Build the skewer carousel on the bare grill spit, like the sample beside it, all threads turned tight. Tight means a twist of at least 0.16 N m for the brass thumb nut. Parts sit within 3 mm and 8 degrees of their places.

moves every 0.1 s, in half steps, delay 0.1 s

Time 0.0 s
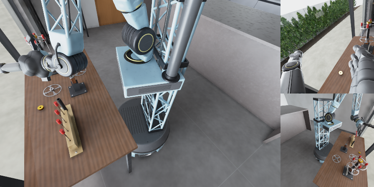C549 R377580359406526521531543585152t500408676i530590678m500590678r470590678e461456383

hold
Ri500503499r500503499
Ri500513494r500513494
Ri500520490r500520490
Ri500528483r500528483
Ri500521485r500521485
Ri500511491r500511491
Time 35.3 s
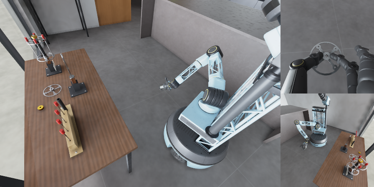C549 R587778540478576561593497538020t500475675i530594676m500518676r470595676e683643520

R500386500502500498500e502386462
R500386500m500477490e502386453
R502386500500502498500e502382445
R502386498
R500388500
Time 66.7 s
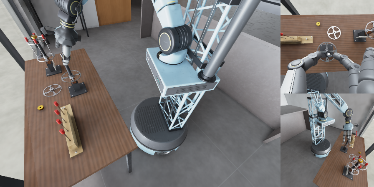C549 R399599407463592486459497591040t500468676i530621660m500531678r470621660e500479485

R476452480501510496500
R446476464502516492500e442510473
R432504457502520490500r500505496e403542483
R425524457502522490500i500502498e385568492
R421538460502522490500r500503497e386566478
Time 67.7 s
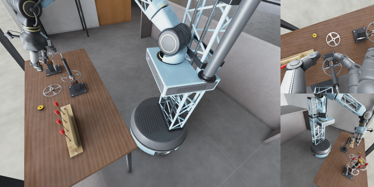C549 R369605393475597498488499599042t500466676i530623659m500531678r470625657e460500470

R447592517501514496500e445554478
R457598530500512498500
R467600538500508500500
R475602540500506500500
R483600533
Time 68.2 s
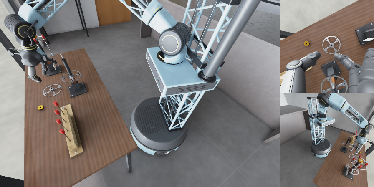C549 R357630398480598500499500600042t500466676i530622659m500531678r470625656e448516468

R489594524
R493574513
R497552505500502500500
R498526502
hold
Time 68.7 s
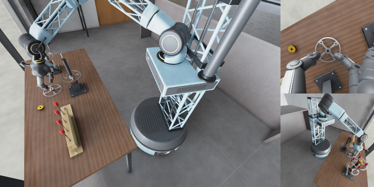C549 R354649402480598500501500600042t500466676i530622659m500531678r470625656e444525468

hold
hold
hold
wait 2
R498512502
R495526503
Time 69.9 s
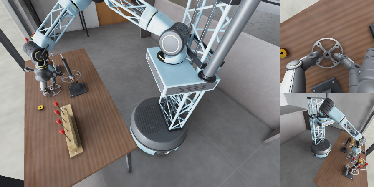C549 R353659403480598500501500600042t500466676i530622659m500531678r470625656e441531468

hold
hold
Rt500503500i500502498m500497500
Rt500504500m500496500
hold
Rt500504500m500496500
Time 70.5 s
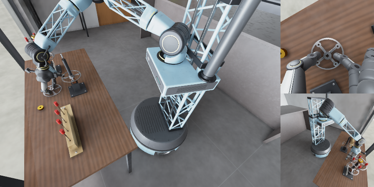C549 R353659403479598500500501600037t500468676i530621660m500529678r470625656e441531468

Rt500504500m500496500
Rt500504500m500496500
Rt500504500m500496500
Rt500505500m500496500
Rm500496500
Rt500505500m500501500
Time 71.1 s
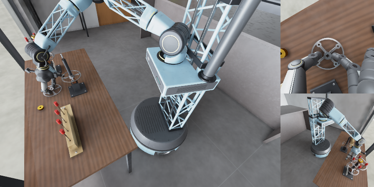C549 R353659403479598499500501600029t500471676i530621660m500523678r470625656e441531468

Rt500505500
Rt500505500
Rt500505500
Rt500506500
hold
Rt500503499
Rt500507497i500502498m500490497r500497503
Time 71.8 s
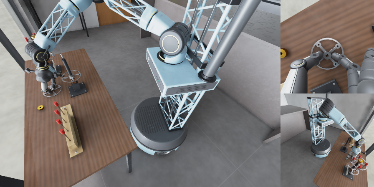C549 R353659403479598499500501600026t500476676i530621660m500525678r470625656e441531468

Rt500514494i500498501m500479492r500493506
Rt500519492i500494504m500472488r500493506
Ri500493505m500474489r500492506
R502498502i500495503r500492506
R502484502i500498501r500492506
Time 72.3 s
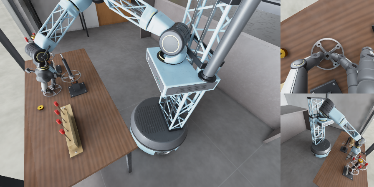C549 R353659403479598499500501600020t500478675i530611668m500521677r470618663e441531468

R500466500t500515494i500501499m500478491r500492505
R500448500t500513496i500503498m500481493r500492505
R500446500t500508498i500503498m500489497r500492505
R500452500t500509498m500487496r500492505
R498466500t500511496m500483494r500492504
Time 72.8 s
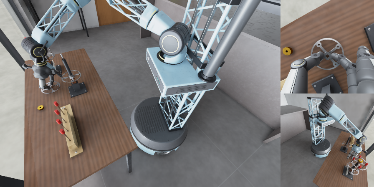C549 R353650403479598500500500600021t500478675i530604673m500522677r470604672e444525469

Rt500513495i500504497m500480492r500495502
Rt500515494m500477491r500497501
Rt500516493m500475489r500496501
Rt500517493m500473488
R502496498r500498501
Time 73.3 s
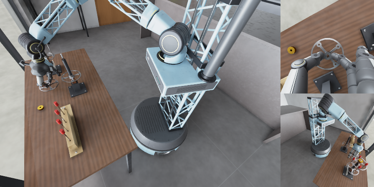C549 R353647403479598500500500600020t500479675i530602674m500522677r470597675e444524469

R507484495
R512466490500502500500
R520440484
R527422477
R535408473
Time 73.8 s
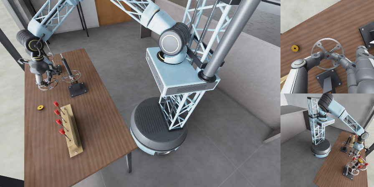C549 R356638401479598500501500600020t500479675i530602674m500522677r470595676e448516468

R537404471500502498500
R536402473
R538400475500502498500
R540400478500502500500
R543402479500502500500
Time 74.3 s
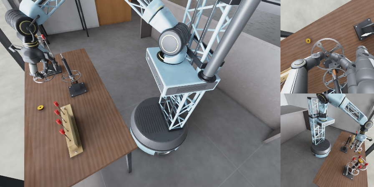C549 R365614394479598501503500600020t500479675i530602674m500522677r470595676e458500466

R545402481500504498500
R546402485500504498500
R550404488500506498500
R554408495500506498500
R562414507500508498500
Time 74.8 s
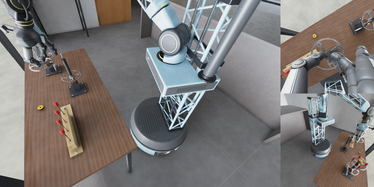C549 R378590390479598502507499600020t500479675i530602674m500522677r470595676e473485465

R569424521500512498500
R572452544500516498500
R571482560500516498500
R563514561500514498500
R555532547500510498500
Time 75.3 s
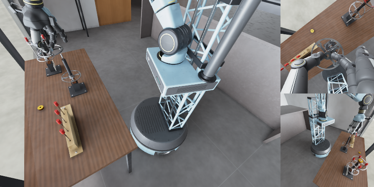C549 R395578399479598505518499598020t500479675i530602674m500522677r470595676e493472468

R544536526500506498500
R530526513
R516512503
hold
hold
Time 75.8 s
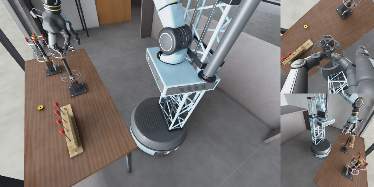C549 R403584404480598506521499598020t500479675i530602674m500522677r470595676e497471469

hold
hold
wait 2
R485502503
R470506506500498498500
R462510506
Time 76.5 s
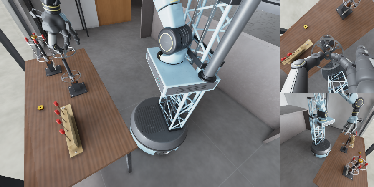C549 R400585405481598506521498598020t500479675i530602674m500522677r470595676e494472470

R466510505502498500500
R481510504
R494510501
R500514500
R500514500
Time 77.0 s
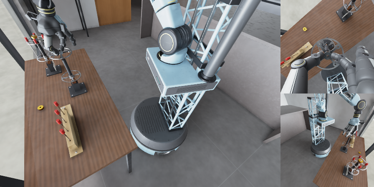C549 R396588406481598506520498598020t500479675i530602674m500522677r470595676e490475470

R500510500
hold
hold
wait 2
R500514500
R500528500
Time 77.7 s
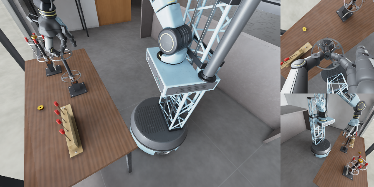C549 R395589406481598506520498598020t500479675i530602674m500522677r470595676e489476470

R500532498
R500524500
R502518500
R502516500
hold
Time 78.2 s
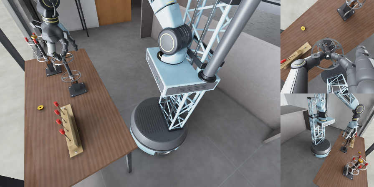C549 R396596406481598506520498598020t500479675i530602674m500522677r470595676e486478470

R500504500
hold
R500502500
hold
Rt500508497i500503498m500486495
Rt500501500i500501500m500499500
Rt500499500m500501500
R500502500
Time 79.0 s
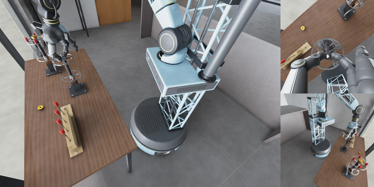C549 R396597406480598506520498598022t500478675i530601675m500523677r470595676e486478470

Rt500499500
R500500500t500498500m500500499r500502499
Rt500493500i500505497m500505500r500507497
Rt500491500i500513491m500507500r500516491
Rt500493500i500515489m500505501r500517490
R500496500t500497501i500510493m500502501r500516489
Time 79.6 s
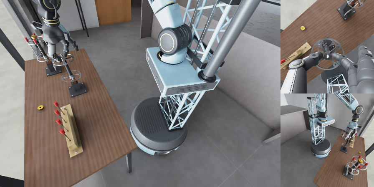C549 R396597406481598506520498598032t500472675i530607671m500528677r470602673e486478470

R500482500t500496500i500511491m500503500r500513490
R498462500500498500500t500495500i500508493m500504500r500510492
R489442496500496498500
R470436489500490498500t500497500i500503497r500504498
R440452473499474496500r500503498
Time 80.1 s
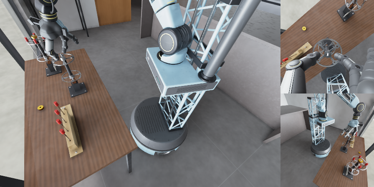C549 R394588405481598506518497598045t500465676i530623658m500533678r470622659e488477470

R417480458499456496500i500501499
R409516446499442494500
R415544439500434492500
R429564438500428492500
R437578439501428494500
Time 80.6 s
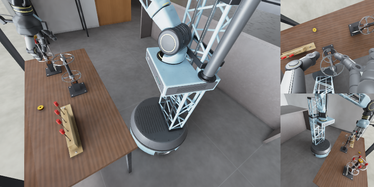C549 R377587395485599499480498598046t500464676i530624657m500534678r470624657e469492472

R447586442503428495500
R453590441503430495500
R457596444503430495500
R460596446505432495500
R465598445505432497500
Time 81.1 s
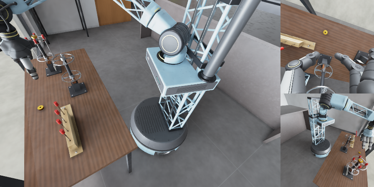C549 R362610379495600495422500563046t500464676i530624657m500534678r470624657e442523463

R469600446507434497500
R472602451506436499500
R475602454506442499500
R483602466504456501500
R489596477504470501500
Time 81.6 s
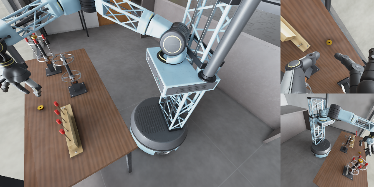C549 R355633367500600498402501518046t500464676i530624657m500534678r470624657e432540451

R494574489502484502500
R497550493
R500522498500498502500
R500506500
hold
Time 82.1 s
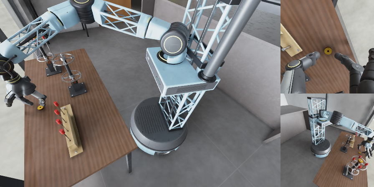C549 R354649364500600500400500503046t500464676i530624657m500534678r470624657e428550447

hold
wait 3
R500514502500502500500
R497528503
R497542505500502500500
R497544503500502500500
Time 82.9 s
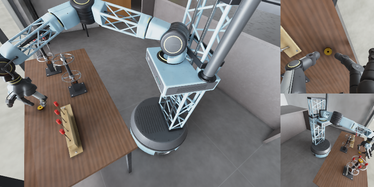C549 R353652365500600500400500504046t500464676i530624657m500534678r470624657e428552447

R500538502
R500526500
R500514500
hold
hold
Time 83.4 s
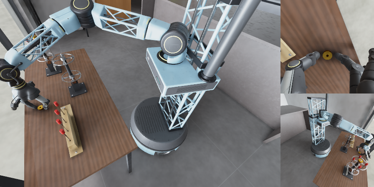C549 R353659365500600500400500505046t500464676i530624657m500534678r470624657e427556446

Rt500503500m500498500
Rt500504500m500496500
hold
Rt500505500
Rm500496500
Rt500505500m500496501
Rt500505500
Rt500505500m500496500
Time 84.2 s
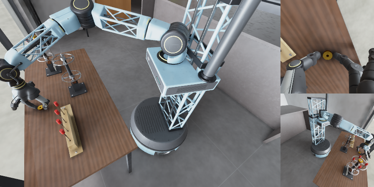C549 R353659365500600500400500505037t500468676i530624657m500528678r470624657e427556446

Rt500505500m500495500
Rt500505500
Rt500505500m500495500
Rt500505500m500495500
Rt500505498m500494498
Rt500514495i500495504m500479492r500495504
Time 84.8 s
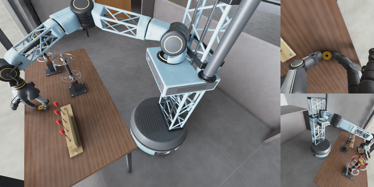C549 R353659365500600500400500505029t500471676i530624657m500524678r470624657e427556446

Rt500524491i500493506m500466484r500493506
Rt500527489i500492506m500463481r500492506
R500498502i500492506r500492506
R498484502i500492506r500492506
R498466502i500492505m500463482r500492505
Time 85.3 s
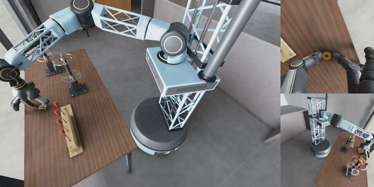C549 R353659365501600500400501505025t500473675i530615664m500522677r470615665e427556446

R500450500i500492505r500492505
R500448500i500492505r500492505
R500452500i500492504r500492505
R500466500i500492504r500492505
Ri500493504r500493504
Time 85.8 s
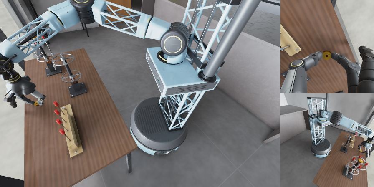C549 R353648365500600500400500505025t500473675i530602672m500522677r470602673e428550447

hold
Ri500495503
hold
R502496500
R508480502
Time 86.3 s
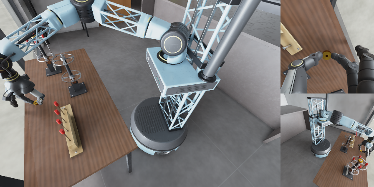C549 R353647365500600500400500505025t500473675i530595676m500522677r470597676e428549447

R513460505
R522434511500498500500
R529418516500496500500
R536402522500496500500
R540396523500494500500
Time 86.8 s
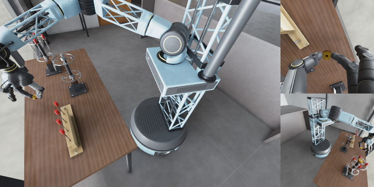C549 R358633368499600500400499503025t500473675i530595676m500522677r470597676e432541451

R541396529500494498500
R542398532500492498500
R545402536500490498500
R546404541500488498500
R547406549500488498500
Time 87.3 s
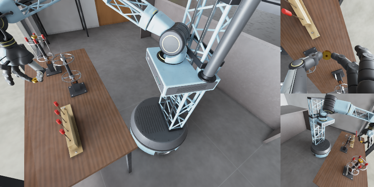C549 R370605377499600500400499495025t500473675i530594676m500522677r470597676e444521464

R547410555498486500500
R552418562500482500500
R552426571500478498500
R553438579500476498500
R553454585500474498500
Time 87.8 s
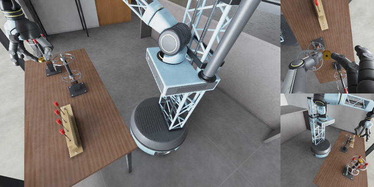C549 R382587391498600500402498480025t500473675i530594676m500522677r470597676e456512476

R551476585500476500500
R548496574500482500500
R535514555500490498500
R523518534
R511514515500498498500
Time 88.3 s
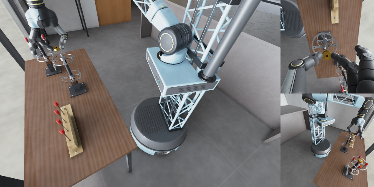C549 R393584408498600499406498465025t500473675i530594676m500522677r470597676e471510494

hold
hold
hold
hold
R500500500
hold
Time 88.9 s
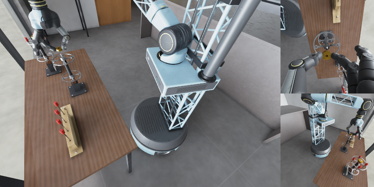C549 R394585409498600500406498465025t500473675i530594676m500522677r470597676e472510495

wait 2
R501500496500496500500
R503500495500490500500
R504502493500480500500
R504502491500474500500
R504502489500472498500
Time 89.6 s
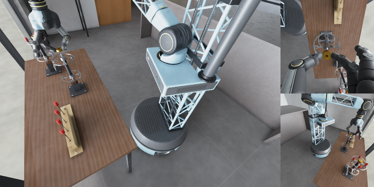C549 R394586408498600499411498454025t500473675i530594676m500522677r470597676e471512496

R506502489500474498500
R504504491502480500500
R503508495500486500500
R501508496500492500500
R500510500
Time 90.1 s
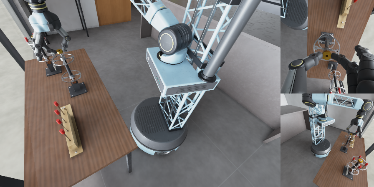C549 R395587406499600500420499440025t500473675i530594676m500522677r470597676e469515496

R502510500
R502512500
R500508500
R500504500
hold
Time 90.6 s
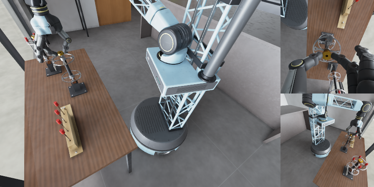C549 R395589406499600500420499440025t500473675i530594676m500522677r470597676e468516496

hold
hold
R500504500
R500510500
R500514500
R500512500
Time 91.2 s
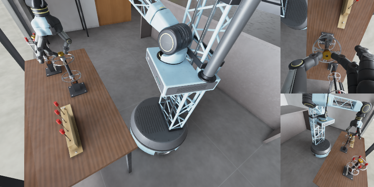C549 R395591406499600500420499440025t500473675i530594676m500522677r470597676e468517496

R500508500
hold
R500504500
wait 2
R500504500500538500500
R500504500500574500500
R500504500500594500500
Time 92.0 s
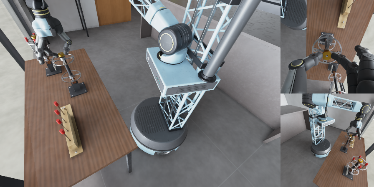C549 R395592406499600500411499454025t500473675i530594676m500522677r470597676e469513495

R500504502500596498500
R499504504500596498500
R500504502500596500500
R500504500500596500500
R500504502500596500500
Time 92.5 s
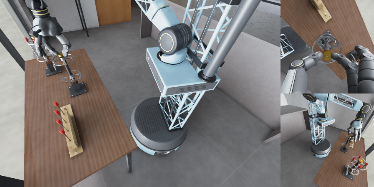C549 R395592407499600501406499534025t500473675i530594676m500522677r470597676e473501488

R500504502500598500500
R502504502500600500500
R502504500500600500500
R500504502500600500500e520450453
R502504502500600500500
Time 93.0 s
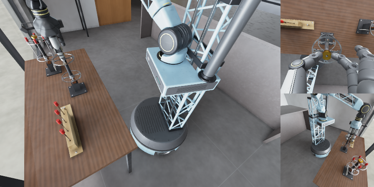C549 R395592407500600501456499590025t500473675i530594676m500522677r470597676e477491481

R502504502500602500500
R502504502500602500500
R500504502500604500500
R502504500500604498500
R502504500500604498500
